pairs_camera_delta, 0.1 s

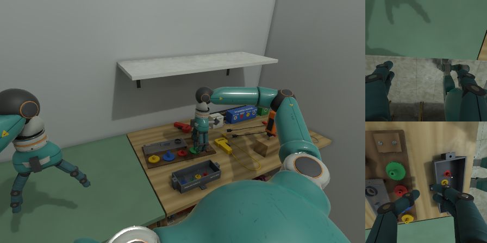R 67 111 865, -8 91 41, 36 41 -84, 25, tips 0 -22 146, 12 21 147, -12 21 147. L -325 178 491, -2 88 48, 89 -21 41, 126, tips 0 75 145, 12 -74 147, -12 -74 147. Base. Camera 617, 2 -88 -48

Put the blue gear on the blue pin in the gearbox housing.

R: position x=-6 y=+2 z=+2 rotation rx=+2.9 ry=-2.2 rz=-3.2 grip=+1 thumb thumb_x=+0 thumb_y=+0 thumb_z=+0 index index_x=+0 index_y=+0 index_z=+0 middle middle_x=+0 middle_y=+0 middle_z=+0 | L: position x=+0 y=+0 z=+0 | base forward=+0 left=+0 turn_left=+0.0
